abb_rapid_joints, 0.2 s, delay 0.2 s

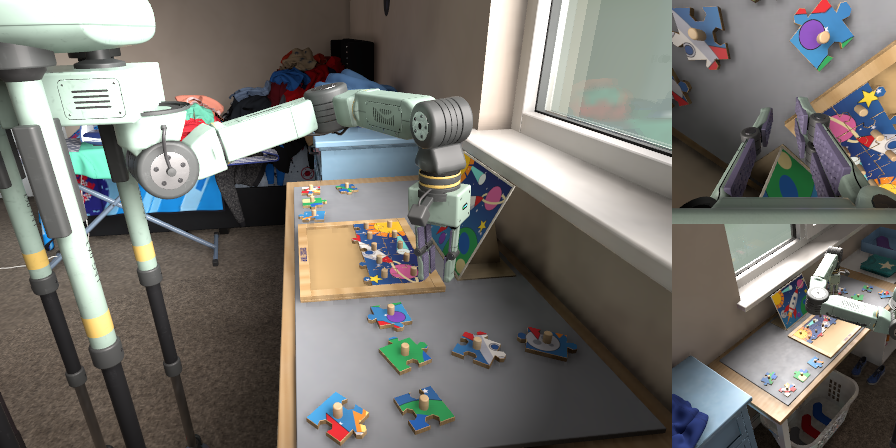R joints -28 100 85 101 82 92 59, 701 -199 79, 5 0 -100, -74 67 -4, 26. Torso joints 553. Base. Camera 472 -826 452, 9 91 -41, 99 -11 -3
MoveAbsJ [-28.1,100.4,84.8,101.0,81.7,92.4,58.8], vmax, fine, tool0;
g_MoveTo 26.2;
Set_torso [552.6];
Set_base [0.0,0.0,0.0];

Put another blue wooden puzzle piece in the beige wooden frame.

MoveAbsJ [-10.2,99.9,89.1,77.0,87.5,89.8,71.5], vmax, fine, tool0;
Set_base [0.0,0.1,0.0];
